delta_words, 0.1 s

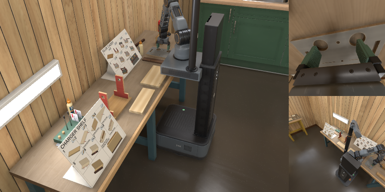R 117 1261 2361, 0 100 -1, 89 0 -45, 94. Base. Camera 1305, -3 61 79, 100 5 0

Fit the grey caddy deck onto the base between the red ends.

R right 1 down 3 near 1 B500500500
